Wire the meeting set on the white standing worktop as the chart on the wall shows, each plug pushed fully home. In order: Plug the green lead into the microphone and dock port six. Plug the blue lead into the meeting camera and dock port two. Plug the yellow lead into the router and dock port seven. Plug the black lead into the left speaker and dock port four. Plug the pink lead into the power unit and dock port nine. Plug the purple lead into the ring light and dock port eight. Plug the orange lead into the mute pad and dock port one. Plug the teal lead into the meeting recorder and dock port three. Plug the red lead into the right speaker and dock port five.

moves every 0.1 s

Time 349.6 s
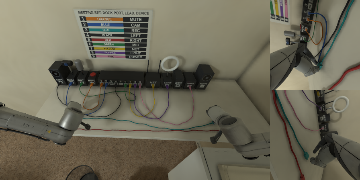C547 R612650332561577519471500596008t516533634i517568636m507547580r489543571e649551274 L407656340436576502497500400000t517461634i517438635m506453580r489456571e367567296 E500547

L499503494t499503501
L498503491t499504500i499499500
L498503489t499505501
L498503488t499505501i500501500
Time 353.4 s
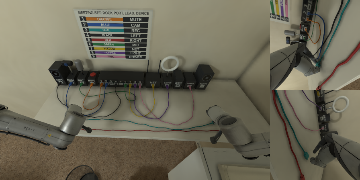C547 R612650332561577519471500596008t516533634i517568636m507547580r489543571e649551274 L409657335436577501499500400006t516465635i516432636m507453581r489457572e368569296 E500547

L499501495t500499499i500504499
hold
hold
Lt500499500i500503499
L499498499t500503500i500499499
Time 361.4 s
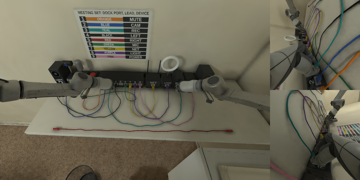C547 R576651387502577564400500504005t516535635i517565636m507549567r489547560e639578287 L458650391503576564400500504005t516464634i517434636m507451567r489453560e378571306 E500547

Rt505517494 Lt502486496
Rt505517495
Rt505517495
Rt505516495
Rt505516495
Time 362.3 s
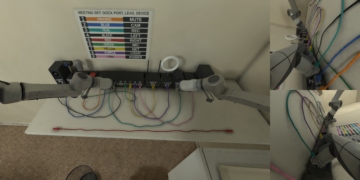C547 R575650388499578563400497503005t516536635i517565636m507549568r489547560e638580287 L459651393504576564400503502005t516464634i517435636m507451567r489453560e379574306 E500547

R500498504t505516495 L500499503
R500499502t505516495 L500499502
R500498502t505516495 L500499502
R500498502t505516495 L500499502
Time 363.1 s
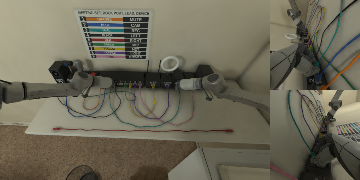C547 R576650390500578563400497503005t516536634i517566636m507549568r489547560e637580289 L459651395504576564400503502005t516464634i517435636m507451567r489453560e380574307 E500547

Rt506522492i504478492 Lt504474490i505525490
R499500500t506526490i505473489 L500499501t504470487i505530487
R499499501t507530487i506469486 L500499501t505466485i502534483
R500499502t507534485i507466484 L500499502t504475490i494527488
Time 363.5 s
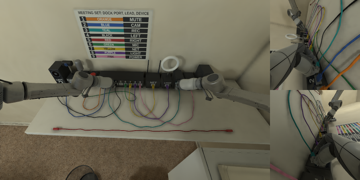C547 R575650391500578563400497503004t516537634i517566636m507549568r489547560e637580289 L459651395504577564400503502004t516463634i519435636m507451567r489453560e380574307 E500547

R500499503t507535484i507464483 L498499504501500500500t505473489i501529487
R499501504 L498500505t505469486i504531485
R499501505 L498501506t506467484i504535482
R500501506 L498501507
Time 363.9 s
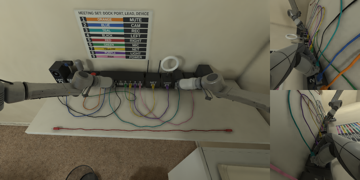C547 R575650392500578563400497503004t516537634i517565636m507549568r489547560e636581291 L459651397505576564400504503004t516463634i518435636m507451567r489453560e380575308 E500547

R501501507 L498502508
R500501507 L498502509i506534483
R500501508 L498502510
R500502508 L498502511t504467485i506535482
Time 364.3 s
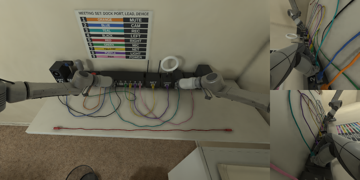C547 R576651394499578563400497503004t516537634i517565636m507549568r489547560e636582292 L459651399504576565400504502004t516463634i517435636m507451567r489453560e381576310 E500547

R501502509 L500503508t504467485i507535483
R501501508t504534484i507463481 L499501505t503470487i506532485
R501499507t504534484 L499500503t504467485i507535483
R501500509t504534484 L499500503t504466485
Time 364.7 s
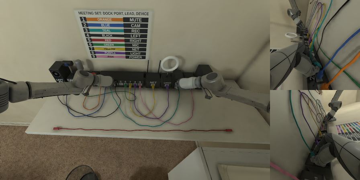C547 R576651394499578563400497502004t516537634i517565636m507549568r489547560e635582292 L459651400504576565400504502004t516463634i517435636m507451567r489453560e382577310 E500547

R501501510t504534484 L499500505t504466485
Rt504534484 Lt504467485
R501501509t504534484 L499500503t504466485
R501501507t504534484 L499501501t504466485
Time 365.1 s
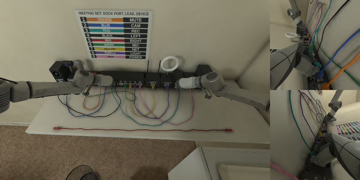C547 R576651395499578562400497502004t516537634i517565636m507549568r489547560e635582293 L459651401504576565400504503004t516463634i517435636m507451567r489453560e383577311 E500547

Rt504534485 Lt504466485
Rt504534485 L499500501t504466485
Rt504534485 Lt504466485
Rt504534484 Lt504466485
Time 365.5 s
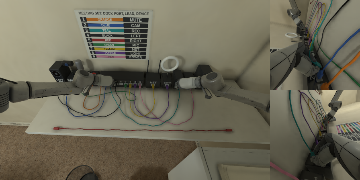C547 R576651394499578562400497502004t516537634i517565636m507549568r489547560e635582293 L459651400504576565400504502004t516463634i517435636m507451567r489453560e383577310 E500547

Rt504534484 L499500501t504466485
Rt504534485 L499500497t504466485
Rt504534485 L499500493t504466485
Rt504534485 L499500491t504466485
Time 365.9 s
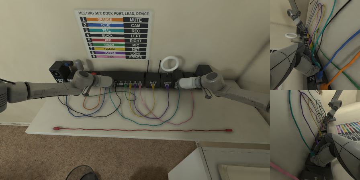C547 R576651394499578562400497502004t516537634i517565636m507549568r489547560e635582292 L458651398504576565400504502004t516463634i517435636m507451567r489453560e382576309 E500547

Rt504534485 L499500493t503470487i506531485
Rt504534485 L500500496t502478492i505524491r500500499
Rt504534485 Lt501484495i503517494m500500499
Rt504534485 Lt501484495
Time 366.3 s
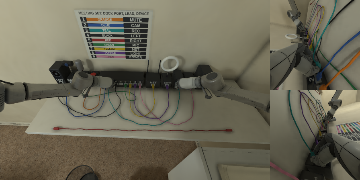C547 R576651394499578562400497502004t516537634i517565636m507549568r489547560e635582292 L458651397504576565400503502004t516463634i524435636m507451567r489453559e380576308 E500547

Rt504534485 Lt502484495m499500500
Rt504534485 Lt502483495m500500501r500500501
Rt504534485 Lt502483494
Rt504534485 Lt502482494
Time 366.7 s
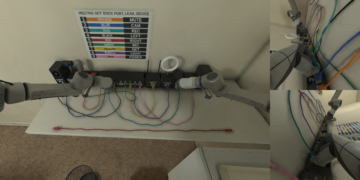C547 R576651394499578562400497502004t516537634i517565636m507549568r489547560e635582292 L458651397504576565400503502005t516464634i517435636m507451567r489453560e380576308 E500547

Rt504534485 Lt502482494
Rt504534485 L500501501t502483494
Rt504534485 L500501502t502483494
Rt504534485
Rt504534485
Rt504534485
Rt504534485
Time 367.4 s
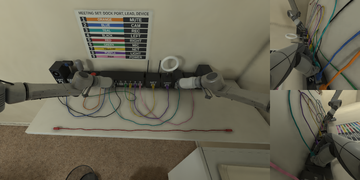C547 R576651394499578562400497502004t516537634i517565636m507549568r489547560e635582292 L458651397504576565400503502005t516464634i517435636m507451567r489453560e381576308 E500547

Rt504534485 L500499494
Rt504534485 L500498483
Rt504534485 L503497469
Rt504534485 L509497458499501501500
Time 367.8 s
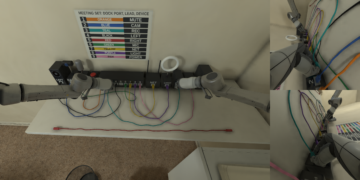C547 R576651394499578562400497502004t516537634i517565636m507549568r489547560e635582292 L458651392504576565400503502005t516464634i517435636m507451567r489453560e377574306 E500547

Rt504534485 L514497453499501502500t502481494i503519493
Rt504534484 L518498451499501502500t503478492i504522491
Rt504534485 L517504456499501502500t503474490i504525489
Rt504534485 L512511467t504471488i504528487
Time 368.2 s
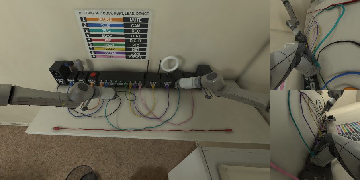C547 R576651394499578562400497502004t516537634i517565636m507549568r489547560e635582292 L465650371503576564400501503005t516464634i520435636m507451567r489453560e374568305 E500547

Rt504534485 L507516481t504468486i503531485e504509502
Rt504534485 L503517491t504470488i502528487e502511500
Rt504534485 L501514498499501500500t504474490i503524490
Rt504534485 L500511500t503482494i503516495m500500499r500500499
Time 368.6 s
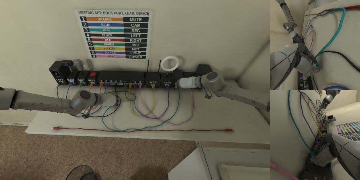C547 R576650394499578562400497502004t516537634i517565636m507549568r489547560e635581293 L467656365503577564400500504005t516464634i520435636m507451568r489453560e375571305 E500547

Rt504534484 L500508501t503479493i500519493
Rt504534485 Lt504476491i496522491m499500500
Rt504534485 Lt505473489i502525489m500500501r500500501
Rt504534485 Lt504481494i502517494m500499500r499500500
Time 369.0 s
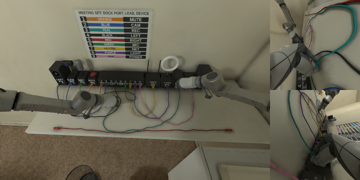C547 R576650394499578562400497502004t516537634i517565636m507549568r489547560e635581293 L467657366503577564400500504004t516463634i519436636m507451567r489453559e375573304 E500547

Rt504534485 Lt504480493i501518493
Rt504534485 Lt504482494i502516494
Rt504534485 Lt504484495i502515495m500501500
Rt504534485 Lt502492498i501508498
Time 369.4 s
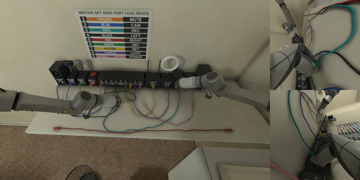C547 R576650394499578562400497502004t516537634i517565636m507549568r489547560e635581293 L467657365503577564400500504005t516464634i517434636m507451567r488453559e375573304 E500547

Rt504534485 Lt500501500i501501500m500500501
Rt504534485 Li501500500m500499500
Rt504534485
Rt504534485 Lt500500499i500500499
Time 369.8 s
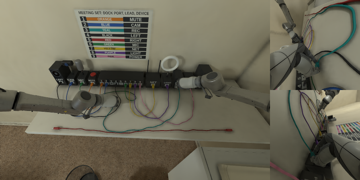C547 R576650394499578562400497502004t516537634i517565636m507549568r489547560e635581293 L467657366503577564400500504008t516466634i517433636m507450567r488453559e375573304 E500547

Rt504534485 Lt500501500i499499500r500500501
Rt504534485 Lt499504500i499495500m500501502r500501502
Rt504534485 Lt499505500i499494499m500501504r501503506
Rt504534485 Lt499503500i499496499m500501506r501503507
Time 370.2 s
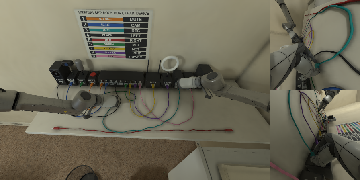C547 R576650394499578562400497502004t516537634i517565636m507549568r489547560e635581292 L467658365503577564400500504013t515470634i517429636m507451569r489454562e375573304 E500547

Rt504534485 Lt500501500i500499500m500502508r501502507
Rt504534485 Lt500499500i500501500m500501504r500501506
Rt504534485 L500498500m500500502
Rt504534485 L500494500t500499500m499500502
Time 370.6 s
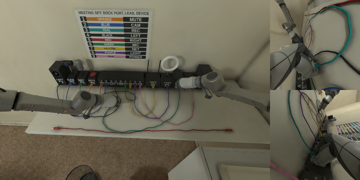C547 R576650394499578562400497502004t516537634i517565636m507549568r489547560e635581292 L467658365503577564400500504014t515471634i516428635m507453575r489457570e375572304 E500547

Rt504534485 L500490500
Rt504534485 L500487500m500500502
Rt504534485 L500485501m500500502
Rt504534485 L500487501m500500502
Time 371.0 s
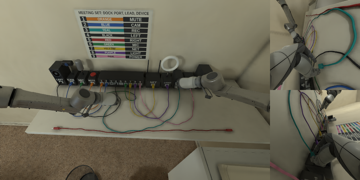C547 R576650394499578562400497502004t516537634i517565636m507549568r489547560e635581292 L467652365503577564400500504013t515470634i516428635m507453577r489457571e374567305 E500547

Rt504534485 L500492500m500500502r500500501
Rt504534485 L500497500m500500502
Rt504534485 L500499501
Rt504534485
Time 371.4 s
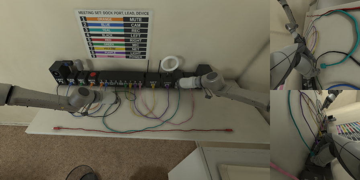C547 R576650394499578562400497502004t516537634i517565636m507549568r489547560e635581292 L467650365503577564400500504013t515470634i516428635m507453580r489457572e374565305 E500547

Rt504534485
Rt504533486i506466483
R500501506t502516495i503482494 L500497500
R500500504t500499500i500499500 L500492500
R500500502i499501500 L499486500
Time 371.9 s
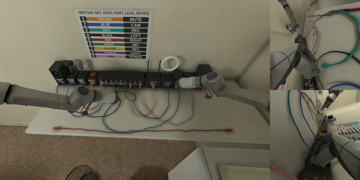C547 R576650394499578563400497503006t516535634i518566637m507549568r489547560e635581292 L467648365503577564400500504013t515470634i516428635m507453580r489457572e374564305 E500547

R500499500 L498482500
R500496496t500500499i500500499 L494477499500499500500
R500492494t500499500i500501500 L489474497500497500500
R499487490t500496499i500505499m500500501r500499501 L481477497500495500500
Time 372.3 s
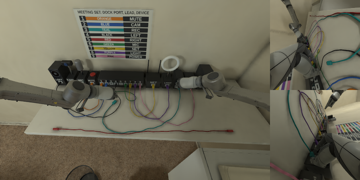C547 R576649392500578563400497503008t516534634i517568636m507549568r489547560e636580290 L464639364501577564400500502013t515470634i516428635m507453580r489457572e372555302 E500547

R498482485t499495500i499505499m500498504r500498505 L475483498500494500500
R493476478500501500500t499497500i499503499m500499508r500499505 L470490499500493500500
R485472473500502500500r500499506 L468494499500493500500
R470475475500504500500i500499500m499500505r500499506 L468496499500492500500
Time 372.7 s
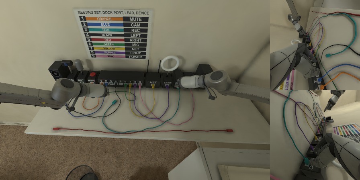C547 R572639384502577563400497505014t515530634i516572635m507547575r489545566e641570287 L452635364495577563400500492013t515470634i516428635m507453580r489457572e366550295 E500547

R454485481499506500500 L468495498500492500500
R445493487499506500500i500499500m500500502r500499504 L469496499500492500500
R446495490500506500500m500500502r500499502 L470496500501493500500
R449497491500507500500m500500502e450448552 L471496499501493500500e492495485
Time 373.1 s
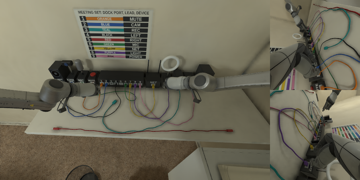C547 R554636379506577563401497513013t515530634i516572635m507547577r489544571e632548302 L441634364489577563402500482013t515470634i516428635m507453580r489457572e360548287 E500547

R448497490499508499500m500500502 L470496498500493500500
R447499489499508498500m500500502 L470495498500492501500
R446499490500508498500e447488536 L470495497500492501500
R445499490501508499500e456507528 L470494498500492500500
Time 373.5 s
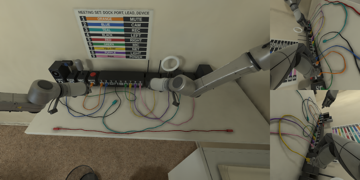C547 R530636375515578561403498526013t515530634i516571635m507547580r489543571e610535319 L427632363481577561404500470013t515470634i516428635m507453580r489457572e357545280 E500547

R444500489500508499500e457515525 L470495499500493500500
R444501489500508499500e449511525 L470495499500493500500
R443500490500508499500e440505524 L470495499500492501500
R442500490501508499500e437505520 L469495499500492501500
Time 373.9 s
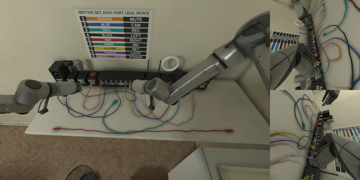C547 R507636372523577559407500537013t515530634i516571635m507547580r489543571e589538329 L413630363475577558408500460013t515470634i516428635m507453580r489457572e354543272 E500547

R442500489501508500500e436505516 L470495498501492500500
R443501489500508500500e436507511 L473495498501493500500
R443499490500507500500e436507506 L478495499500494500500
R444504489500507500500e437513502 L482497499500495501500
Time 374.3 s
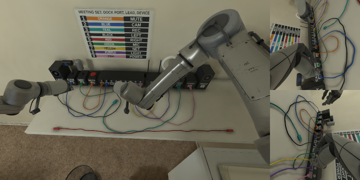C547 R487636369530577557411500546013t515530634i516571635m507547580r489543571e563540334 L404629363470577556412500453013t515470634i516428635m507453580r489457572e352541266 E500547

R445507490500507500500e440516499 L486495499500496501500
R453514491500506500500e448521497 L489497499500497500500
R468522493500504500500 L491498499500497500500
R483525496500502501500 L493498499
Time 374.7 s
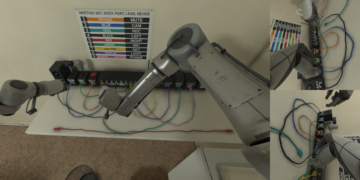C547 R468644366536576554416501555013t515530634i516571635m507547580r489543571e543547333 L398629363467577555415500448013t515470634i516428635m507453580r489457572e352541264 E500547

R494523497e497533499 L495498498500498500500
R500517498500500501500e505531500 L497497499
R501511499e506524500 L498497499500499501500
R501507499e502514500 L498498499
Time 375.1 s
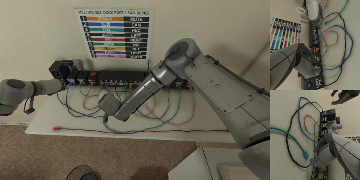C547 R467649365536577554416500555013t515530634i516571635m507547580r489543571e543557333 L395627363465577554416500446013t515470634i516428635m507453580r489457572e352539263 E500547

R500502499e498503499
Re497501499
hold
hold
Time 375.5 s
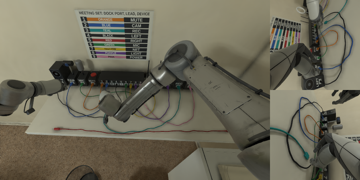C547 R467651365535577554416500555013t515530634i516571635m507547580r489543571e543559333 L395629363465577554416499446013t515470634i516428635m507453580r489457572e352540263 E500547

hold
hold
hold
hold
R502499498 L502498497
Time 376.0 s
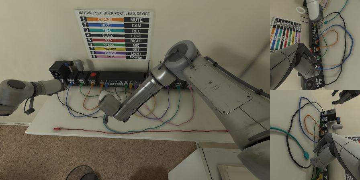C547 R467651365535577554416500555013t515530634i516571635m507547580r489543571e543559332 L395628363465577554416499446013t515470634i516428635m507453580r489457572e352540263 E500547

L502497497
hold
R502499499
hold
hold
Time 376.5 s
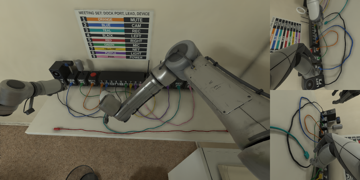C547 R467651365535577554416500555013t515530634i516571635m507547580r489543571e543559333 L395628362465577554416499446013t515470634i516428635m507453580r489457572e352540262 E500547

R501505498
R501511498
R501514498
R501513499
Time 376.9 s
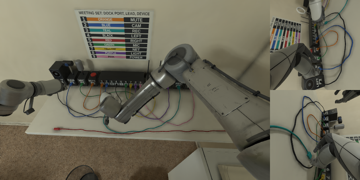C547 R467654365535577554416500555013t515530634i516571635m507547580r489543571e543563332 L395628362465577554416499446013t515470634i516428635m507453580r489457572e352540262 E500547

R501511498
R501509498
R501504499
hold
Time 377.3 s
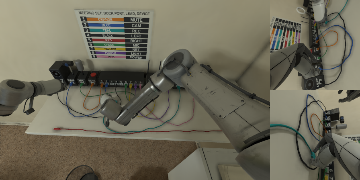C547 R467659365535577554416500555013t515530634i516571635m507547580r489543571e542566332 L395628363465577554416499446013t515470634i516428635m507453580r489457572e352540262 E500547

hold
hold
Rt500502500i500498500 L502500502500502500500
R501501499t500504500i500496500e503506500 L503502505500504500500
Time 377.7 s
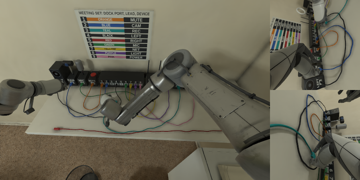C547 R467659365535576554416500555012t515531634i516571635m507547580r489543571e542566332 L395628363466577555415500448013t515470634i516428635m507453580r489457572e352540263 E500547

L503504507500506500500
R502501499t501504500i501495500 L503505509500508500500
R502498499t501504500i501495500e503503500 L502506512500510500500
R502495498t501504500i501494500e505504500 L502508514500511500500
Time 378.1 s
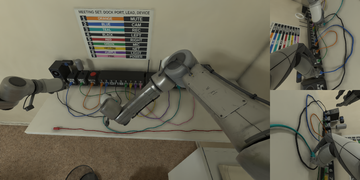C547 R467657365535577554416500555007t516534634i517568636m507547580r489543571e544567332 L396630367472577558410499457013t515470634i516428635m507453580r489457572e351545264 E500547

R500487493500499500500t500499500i500498499 L503509514500512500500
R498478488500498500500t501511497i502488496m500500499r500500499 L503508514501512499500
R495472485500493500500t502521492i503480492m500500496r500500497 L503508514501512499500
R492470487500487500500t503525490i504477491 L503508514501512500500
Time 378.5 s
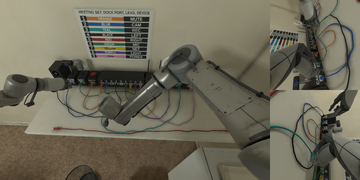C547 R465649361531577556413500549004t516536634i517565635m507547577r489544569e546563333 L397634375484577562403500475013t515470634i516428635m507453580r489457572e352558265 E500547

R492475497500483500500t503527489i505475489m500500496r500500497e510476504 L503507515500512500500
R494482509500482500500t503528488i505472487m500500497r500500497e512480503 L503508515500511500500
R495489523500481500500t503528488m500500497r500500497e516486502 L503507514500510500500
R495493535500481500500t503528488m500500497r500500497e516493502 L503506512500509501500e509518514
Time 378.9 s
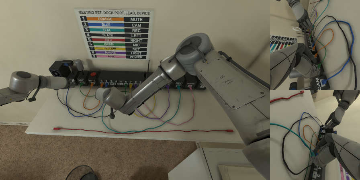C547 R461642366516576563403500525003t516537633i518565635m507547574r489544566e551554334 L398638381495577564400500491013t515470634i516428635m507453580r489457572e354566271 E500547

R497500544500482500500t503528488m500500497r500501497e514504501 L503506509500508501500e508517512
R498504548500484501500t503527489m500500497r500501497e511513500 L502504507500506500500
R500510543499488501500t503527489m500500497r500501497 L502502505500505500500
R501513534499493501500t503527489m500501497 L502501504500504500500
